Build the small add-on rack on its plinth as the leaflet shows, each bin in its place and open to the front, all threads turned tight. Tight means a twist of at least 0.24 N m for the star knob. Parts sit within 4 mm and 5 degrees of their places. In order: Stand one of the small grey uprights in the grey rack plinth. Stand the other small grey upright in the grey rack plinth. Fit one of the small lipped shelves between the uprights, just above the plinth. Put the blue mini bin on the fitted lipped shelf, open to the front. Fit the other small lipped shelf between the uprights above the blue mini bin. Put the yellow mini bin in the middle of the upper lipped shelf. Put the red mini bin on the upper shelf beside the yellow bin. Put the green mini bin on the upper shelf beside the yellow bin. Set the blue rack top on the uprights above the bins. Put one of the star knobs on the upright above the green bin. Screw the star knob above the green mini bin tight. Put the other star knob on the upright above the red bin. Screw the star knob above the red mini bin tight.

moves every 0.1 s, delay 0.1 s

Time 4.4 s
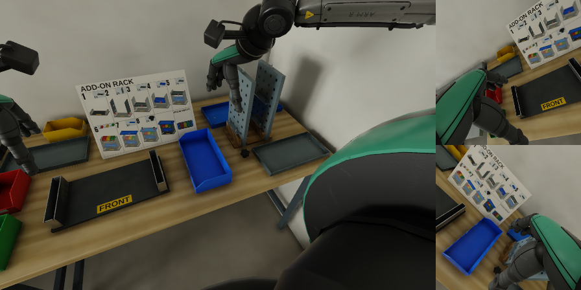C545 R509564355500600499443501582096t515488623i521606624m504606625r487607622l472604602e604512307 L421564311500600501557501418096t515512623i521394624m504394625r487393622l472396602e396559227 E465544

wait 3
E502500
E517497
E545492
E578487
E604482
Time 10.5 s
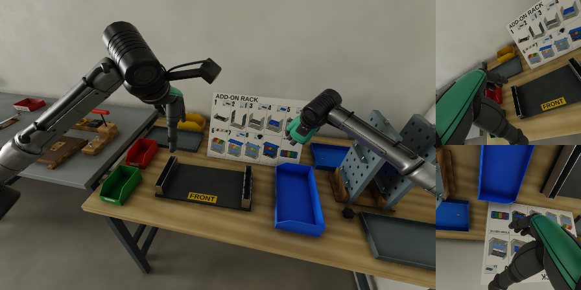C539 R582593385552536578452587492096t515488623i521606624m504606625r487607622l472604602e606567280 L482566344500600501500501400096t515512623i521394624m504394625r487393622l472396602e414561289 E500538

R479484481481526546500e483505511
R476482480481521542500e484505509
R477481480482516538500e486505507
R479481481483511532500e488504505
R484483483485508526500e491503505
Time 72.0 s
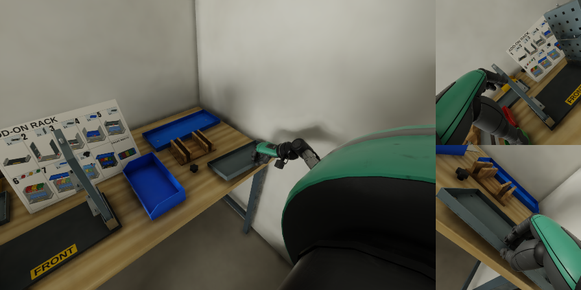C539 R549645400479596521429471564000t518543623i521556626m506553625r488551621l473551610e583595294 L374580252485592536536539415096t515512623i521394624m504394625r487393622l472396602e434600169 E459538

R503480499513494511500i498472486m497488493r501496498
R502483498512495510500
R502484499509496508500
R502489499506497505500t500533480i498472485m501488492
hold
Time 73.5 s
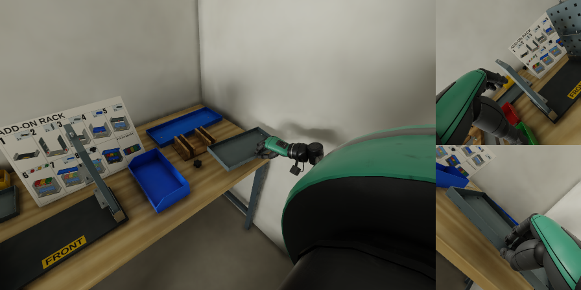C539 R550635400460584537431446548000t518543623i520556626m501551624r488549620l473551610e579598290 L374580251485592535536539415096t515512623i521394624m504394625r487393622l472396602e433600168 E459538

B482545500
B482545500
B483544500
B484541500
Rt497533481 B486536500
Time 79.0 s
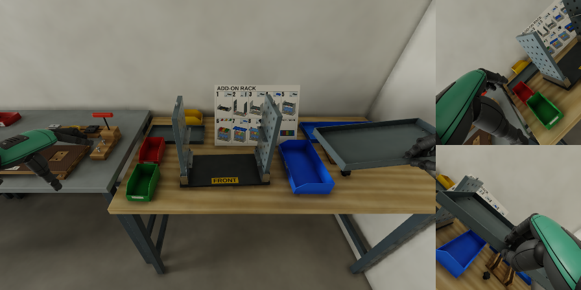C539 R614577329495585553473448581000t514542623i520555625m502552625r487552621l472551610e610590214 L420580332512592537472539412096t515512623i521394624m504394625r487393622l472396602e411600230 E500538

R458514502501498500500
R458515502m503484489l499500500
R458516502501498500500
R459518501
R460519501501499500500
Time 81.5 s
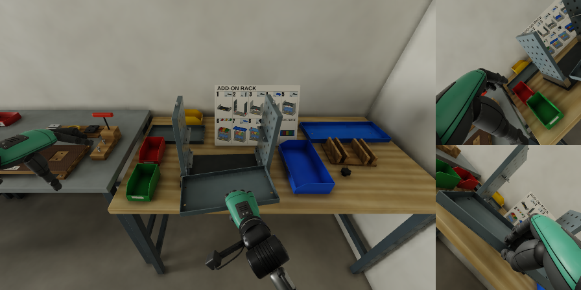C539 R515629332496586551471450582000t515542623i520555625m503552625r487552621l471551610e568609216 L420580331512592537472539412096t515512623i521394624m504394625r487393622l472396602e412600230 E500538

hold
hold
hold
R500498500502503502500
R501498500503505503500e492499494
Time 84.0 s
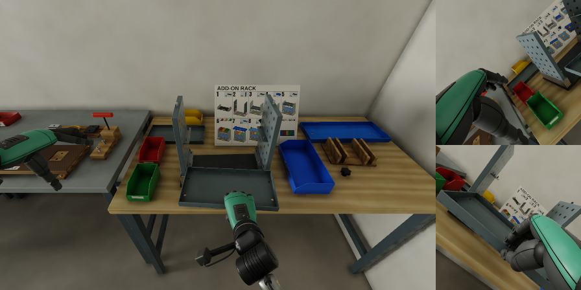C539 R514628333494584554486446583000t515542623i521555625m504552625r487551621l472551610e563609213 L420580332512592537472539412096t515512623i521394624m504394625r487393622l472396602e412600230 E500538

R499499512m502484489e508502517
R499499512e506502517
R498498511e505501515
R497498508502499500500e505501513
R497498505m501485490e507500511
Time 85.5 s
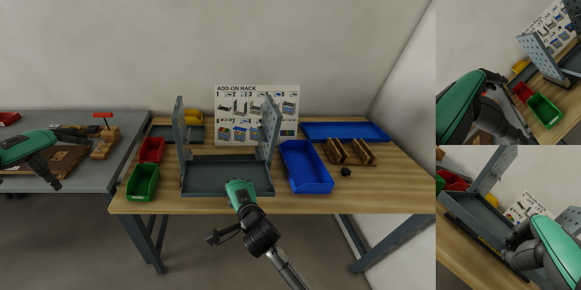C539 R515629344490584553479446581000t515542623i521555625m504552625r487551621l472551610e575609230 L420580332512592537472539412096t515512623i521394624m504394625r487393622l472396602e412600230 E500538

R501498504501499500500m502484489
R502497509501498500500
R502497516501498500500
R501497521501498500500
R500498526
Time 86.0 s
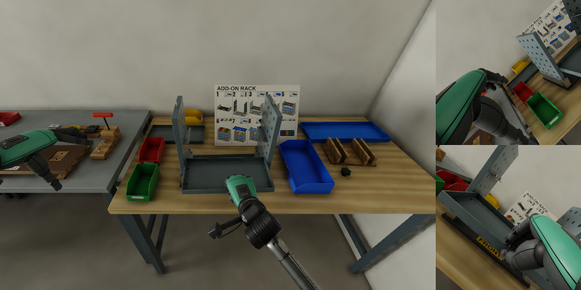C539 R515628349489584553478446581000t515542623i521555625m503552625r488551621l472551610e576609234 L420580332512592537472539412096t515512623i521394624m504394625r487393622l472396602e412600230 E500538

R500498527
R499498528
R499497528
R499497527
R499497527
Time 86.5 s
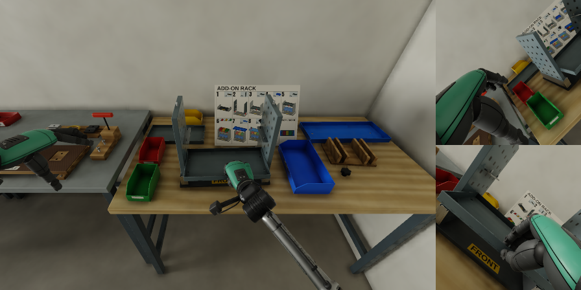C539 R515628363488584553477446581000t515542623i521555625m503552625r488550621l472551610e575608247 L420580331512592537472539412096t515512623i521394624m504394625r487393622l472396602e412600230 E500538

R499498527
R499498527e498490527
R500498523e503489526
R501497519
R500498510
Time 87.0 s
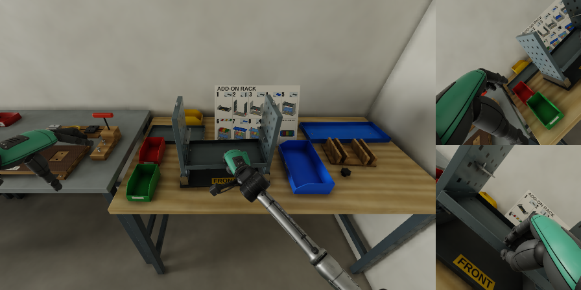C539 R514629376489584553477446581000t515542623i521555625m503552625r488550621l472551610e573604260 L420580332512592537472539412096t515512623i521394624m504394625r487393622l472396602e412600230 E500538

hold
hold
hold
hold
R499501500501500500500
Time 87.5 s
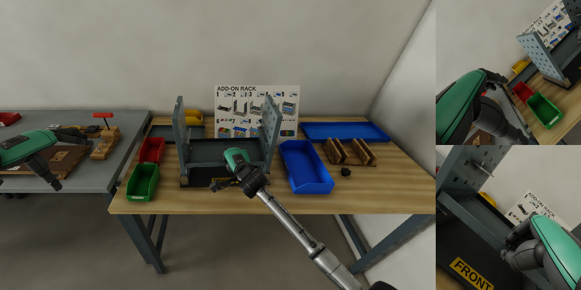C539 R514629378488584553477446581000t515542623i521555625m503552625r488550621l472551610e573603263 L420580332512592537472539412096t515512623i521394624m504394625r487393622l472396602e412600230 E500538

R499505500500500499500
R499507500
R499508500
R499508499
R500508499
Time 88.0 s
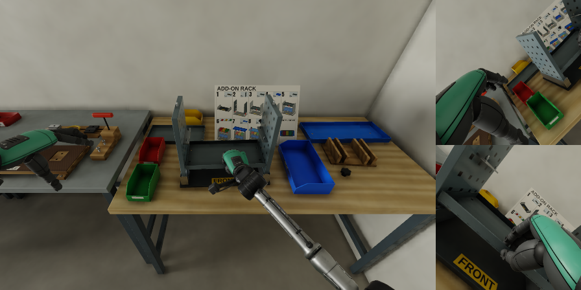C539 R513632379489585552476447582000t515542623i521555625m503552625r488550621l472551610e571603263 L420580332512592537472539412096t515512623i521394624m504394625r487393622l472396602e412600230 E500538

R500507499
R500506499
R500504499
hold
hold
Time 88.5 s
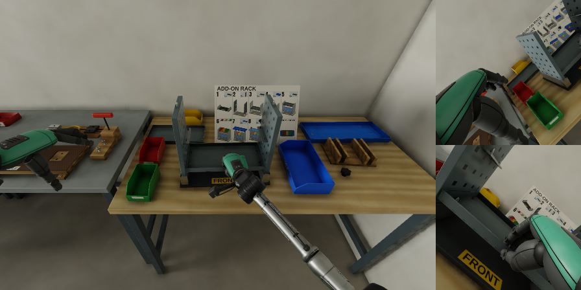C539 R513636379489585552476447581000t515542623i521555625m503552625r488550621l472551610e570603262 L420580332512592537472539412096t515512623i521394624m504394625r487393622l472396602e412600230 E500538

hold
R500501499499500500500t499517493i499485494m501491495r501497498
Rt500499500i500499500m500499500r500500501
R501500500i500501500m500501500r500501500l500501500
R501501500501501500500t500498500i501501499m500501499r500501500l500502500
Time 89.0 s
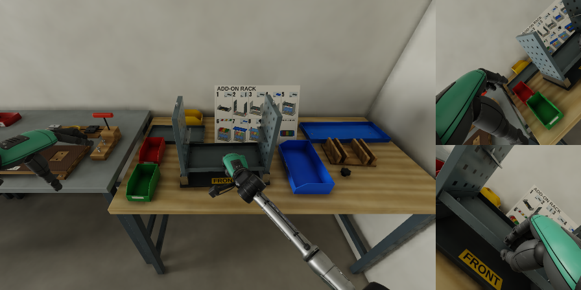C539 R513636379489585551476448582000t516541623i520557626m503553626r488552622l472551610e570603263 L420580332512592537472539412096t515512623i521394624m504394625r487393622l472396602e412600230 E500538

R500501500t500498500i500501499m500502499r500502499l500503500
Rt499498500i500502500m500502500r500503499l500504500
Rt499491500i500508500m500510500r500511500l499511500
Rt499488501m501510500l501510500
Rt500492501i500504500r500509501l500508500
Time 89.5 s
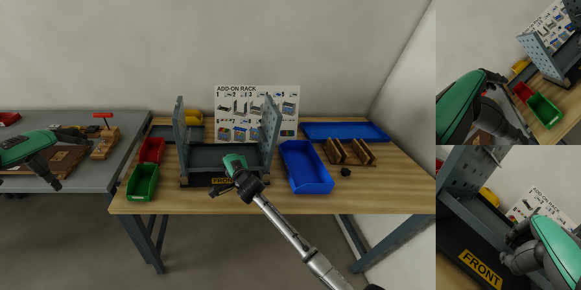C539 R513636379490585552477447582012t515534623i521563626m503560625r487559621l472559610e569603262 L420580332512592537472539412096t515512623i521394624m504394625r487393622l472396602e412600230 E500538

Rl501506500
hold
hold
R500496500
R500488500
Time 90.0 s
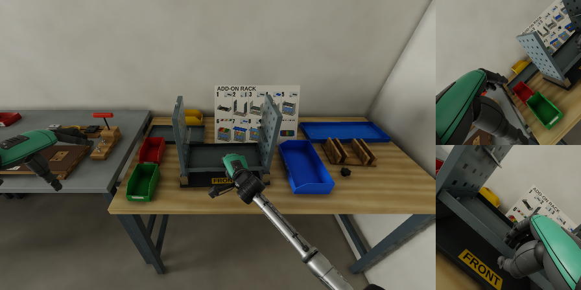C539 R513636379490585552477447582022t515528624i521565626m504565625r487565621l473567610e569603262 L420580332512592537472539412096t515512623i521394624m504394625r487393622l472396602e412600230 E500538

R501481496
R501478489
R500481481
R501485476
R501490476e513504485
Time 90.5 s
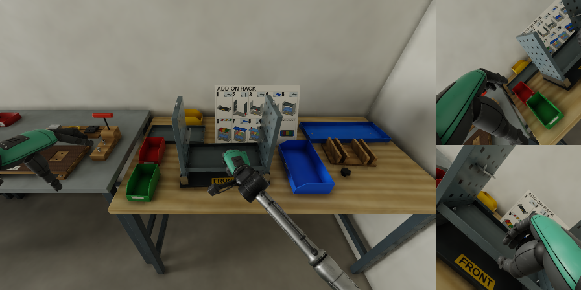C539 R513627373490585552477447582022t515528624i521565626m504565625r487565621l473567610e573604260 L420580332512592537472539412096t515512623i521394624m504394625r487393622l472396602e412600230 E500538

R501494481e511502488
R500497488e506501492
Re502501496
hold
hold
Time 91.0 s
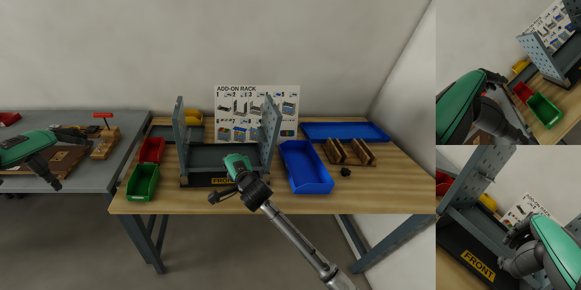C539 R514625366490585552477447582022t515528624i521565626m504565625r487565621l473567610e577605254 L420580332512592537472539412096t515512623i521394624m504394625r487393622l472396602e412600230 E500538

R500499500
R505500497499500500500
R514502493498501500500
R527503489497503500500
R541503485495504499500
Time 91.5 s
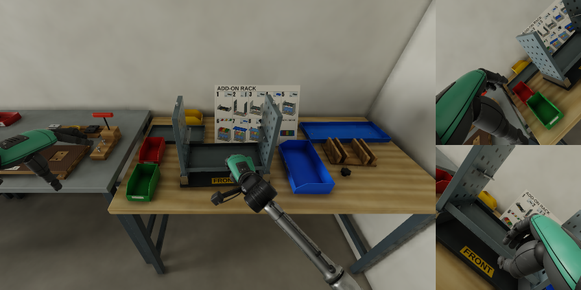C539 R518625364490586551478449583022t515528624i521565626m504565625r487565621l473567610e579605253 L420580332512592537472539412096t515512623i521394624m504394625r487393622l472396602e412600230 E500538

R553500486493504499500
R561496490492503499500
R564492497492502499500
R564487505491502499500
R562482514491501500500e542465513
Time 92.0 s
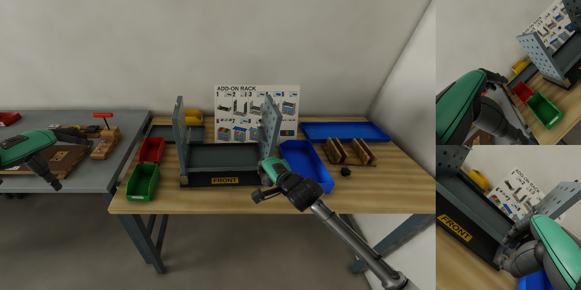C539 R546624359494591540481460590022t515528624i521565626m504565625r487565621l473567610e598599247 L420580332512592537472539412096t515512623i521394624m504394625r487393622l472396602e412600230 E500538

R560478521491501500500e536463518
R555477525492501499500
R546477525493500499500
R534481522494500500500
R523486517
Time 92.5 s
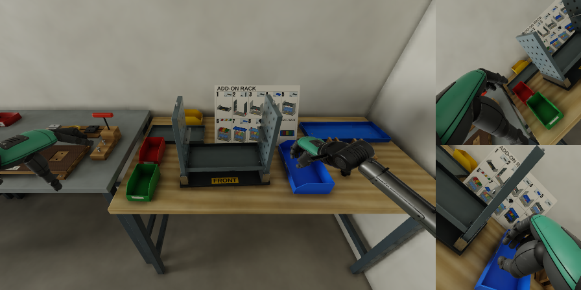C539 R574614370496596527482473595022t515528624i521565626m504565625r487565621l473567610e613582255 L420580332512592537472539412096t515512623i521394624m504394625r487393622l472396602e412600230 E500538

R513492510498501500500
R506496504
hold
hold
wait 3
R500500500
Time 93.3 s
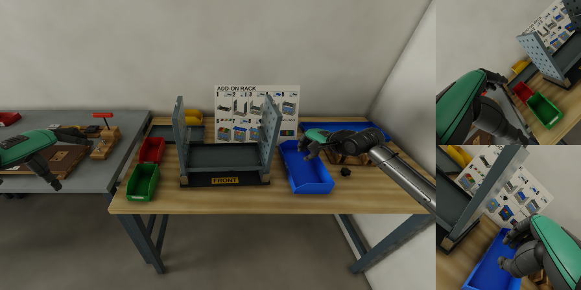C539 R579611374496597524483476595022t515528624i521565626m504565625r487565621l473567610e614579260 L420580332512592537472539412096t515512623i521394624m504394625r487393622l472396602e412600230 E500538

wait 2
R500500500 B501501499
B506503495
B513505489
B520508483
B526511478
B531513473
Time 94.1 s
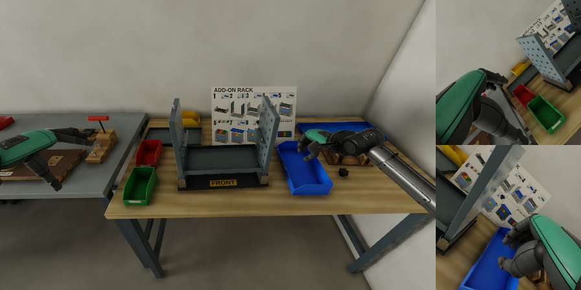C539 R579611374496597524483475595022t515528624i521565626m504565625r487565621l473567610e614579261 L420580332512592537472539412096t515512623i521394624m504394625r487393622l472396602e411600231 E500538

B536514469
B540516465
B543517463
B544517462
B545517462
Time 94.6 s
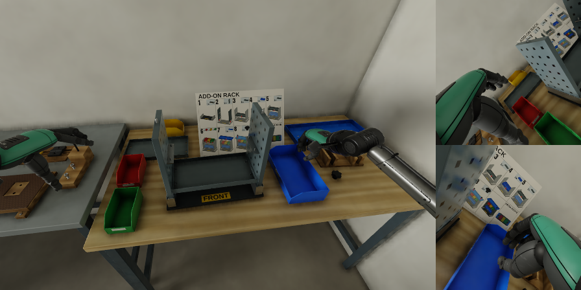C539 R579611374496597524483475595022t515528624i521565626m504565625r487565621l473567610e614579260 L420580332512592537472539412096t515512623i521394624m504394625r487393622l472396602e412600231 E500538

B544518462
B543517463
B540516465
B536514469
B530512473
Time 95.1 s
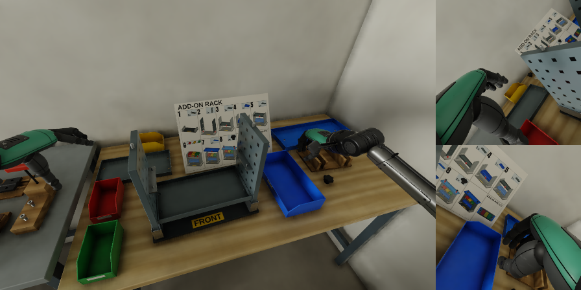C539 R579611374496597524483476595022t515528624i521565626m504565625r487565621l473567610e614579259 L420580331512592537472539412096t515512623i521394624m504394625r487393622l472396602e412600230 E500538

B525510478
B519508483
B513506489
hold
hold
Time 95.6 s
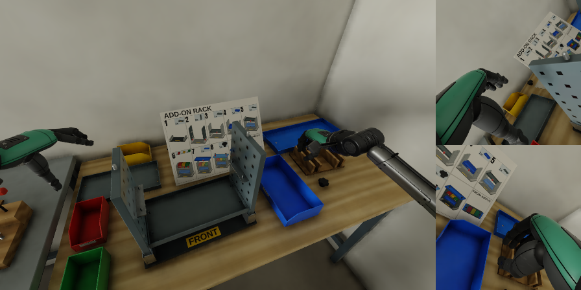C539 R579611373496597524483476595022t515528624i521565626m504565625r487565621l473567610e614579259 L420580331512592537472539412096t515512623i521394624m504394625r487393622l472396602e412600229 E500538

hold
hold
R500500500
hold
hold
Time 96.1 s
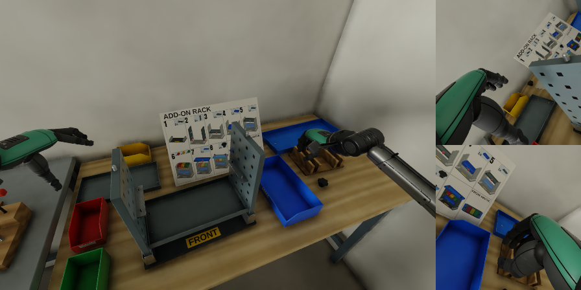C539 R579611374496597524483475595022t515528624i521565626m504565625r487565621l473567610e614579260 L420580332512592537472539412096t515512623i521394624m504394625r487393622l472396602e411600230 E500538

hold
hold
R501502499499506500500
R501507500498513500500
R501512501496521500500
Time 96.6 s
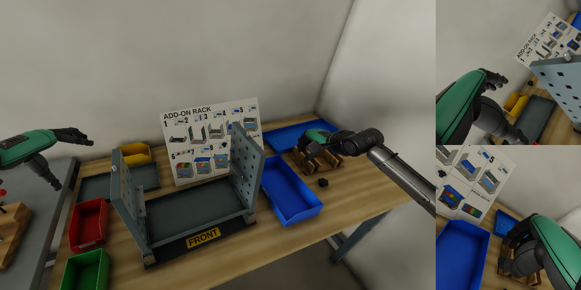C539 R579611374496597524485476596022t515528624i521565626m504565625r487565621l473567610e613580260 L420580332512592537472539412096t515512623i521394624m504394625r487393622l472396602e412600230 E500538

R502515501495527500500
R502518501495533500500
R503520501494537501500
R503521502494538502500
R504521501494538503500
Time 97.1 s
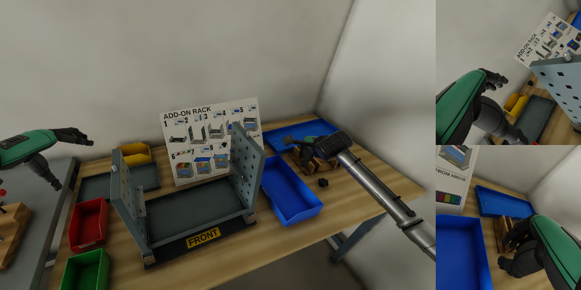C539 R581620374504599515534485593022t515528624i521565626m504565625r487565621l473567610e602588265 L420580332512592537472539412096t515512623i521394624m504394625r487393622l472396602e412600230 E500538

R504521501494539503500
R504520501495538503500
R503518501496534503500
R503516500497529504500
R503512500498521503500
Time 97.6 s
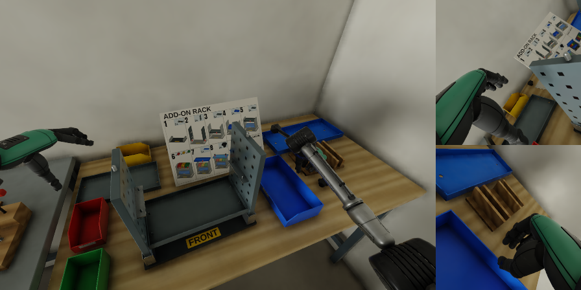C539 R583630374503600502584496554022t515528624i521565626m504565625r487565621l473567610e583590277 L420580331512592537472539412096t515512623i521394624m504394625r487393622l472396602e412600230 E500538

R502507499499514502500
R501503499
R500501500500502500500
hold
R500499500
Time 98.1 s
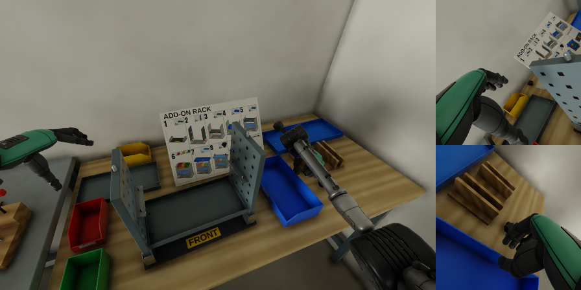C539 R583634374500600500594500533022t515528624i521565626m504565625r487565621l473567610e577588282 L420580332512592537472539412096t515512623i521394624m504394625r487393622l472396602e412600230 E500538

hold
hold
hold
R501499499
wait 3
R500509502501500500500
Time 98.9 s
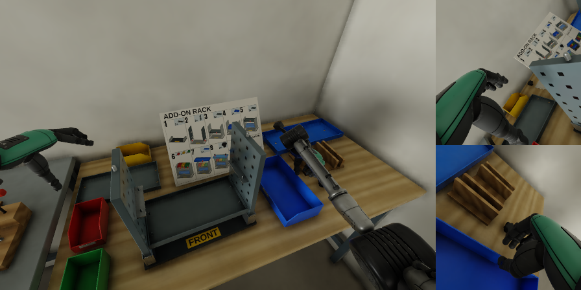C539 R584634374500600500594500533022t515528624i521565626m504565625r487565621l473567610e578588281 L420580332512592537472539412096t515512623i521394624m504394625r487393622l472396602e412600230 E500538

R500519505
R499527504501500500500
R499529502
R499527500
R500521500
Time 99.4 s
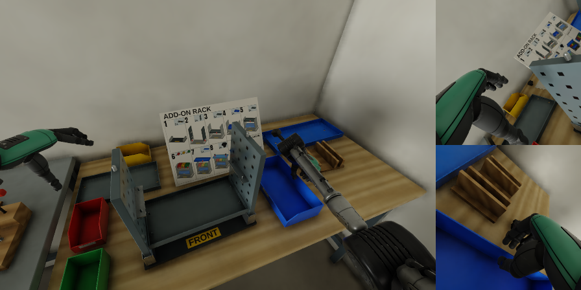C539 R584644376500600501594500533022t515528624i521565626m504565625r487565621l473567610e575588282 L420580331512592537472539412096t515512623i521394624m504394625r487393622l472396602e412600230 E500538

R501512500
hold
hold
hold
Rt500505500i500494500m500496501r500495500l500494500
hold
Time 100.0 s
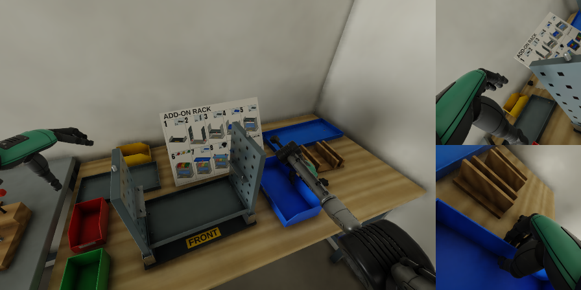C539 R584650376500600502594500533022t515528624i521565626m504565625r487565621l473567610e573588283 L420580332512592537472539412096t515512623i521394624m504394625r487393622l472396602e412600230 E500538

Rt500505500i501493500m500495500r500495500l500494499
Rt500504500i500493500m500494500r500495500l500494499
Rt500504500i500493500m500494500r500495500l500495500
Rt500504500i500493499m500494500r500495500l500496500
Rt500504500m500494499r500495500l500495500
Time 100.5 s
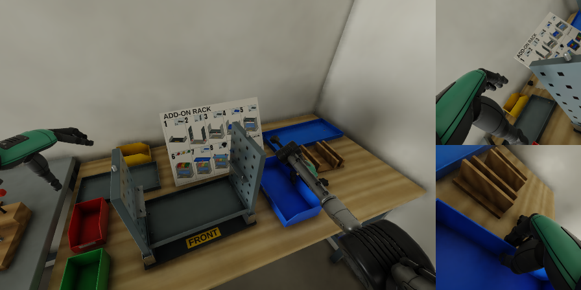C539 R584650376500600501594500533006t515535624i521555626m504557626r487557622l473558609e573588283 L420580332512592537472539412096t515512623i521394624m504394625r487393622l472396602e412600230 E500538

Rt500505500i500498500m500495500r500495500
Rt500506498i500496499m500499499r500493500l500494500
Rt501512495i499492497m500499498
Rt502517492i499490495m500497497r501496498
Rt502518493i499491496r501496498
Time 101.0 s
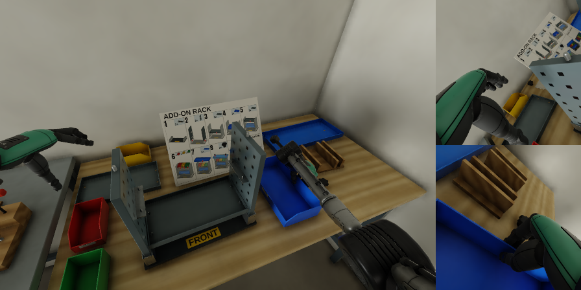C539 R584649376500600501594500533000t515537625i521551626m504552625r487551623l472551609e573588283 L420580332512592537472539412096t515512623i521394624m504394625r487393622l472396602e412600230 E500538

Rt502518493m500497499
Rt501517494i499489496r500498499
R500495500500500502500
R500487500499500504500e508498500
R501477499498500506500
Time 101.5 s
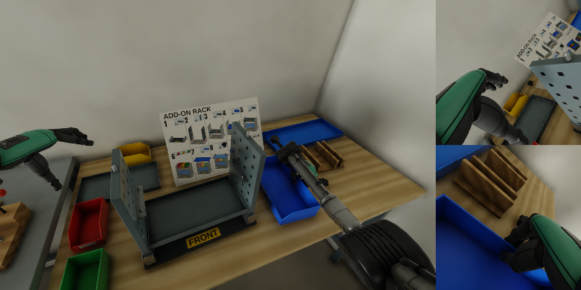C539 R584649376499600501594500534000t516538624i521551626m504551624r487550622l473549609e573588283 L420580332512592537472539412096t515512623i521394624m504394625r487393622l472396602e412600230 E500538

R502470499497500508500
R502466500497500509500
R502465500497500510500
R501469500497500509500
R501477499497500507500
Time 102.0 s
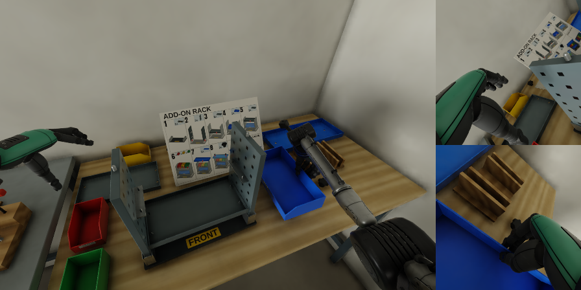C539 R584635376486599497593514533000t516537624i522551626m504551624r487549622l473549609e578585283 L420580331512592537472539412096t515512623i521394624m504394625r487393622l472396602e412600230 E500538

R501485499
hold
R500498500500500501500
hold
hold
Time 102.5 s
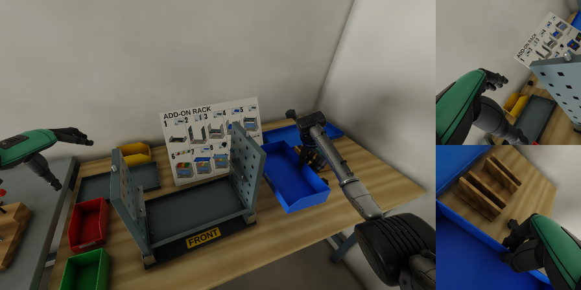C539 R584628376480598495592521533000t516537624i522551626m504551624r487549622l473549609e580584285 L420580331512592537472539412096t515512623i521394624m504394625r487393622l472396602e412600230 E500538

hold
R504491493500498500500
R509483484500496500500
R515476473500493501500
R517474464499490502500
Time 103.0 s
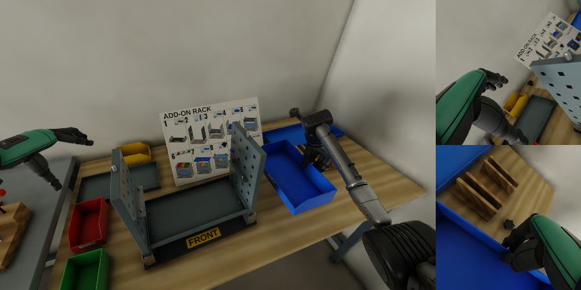C539 R586624371480598494591521536000t516537624i522551626m504551624r487549621l473549609e582585282 L420580331512592537472539412096t515512623i521394624m504394625r487393622l472396602e412600230 E500538

R518476457499487501500e534512465
R515481452499486501500e534511460
R511490449499485501500e531511454
R506497447499484501500
R500506446499483501500
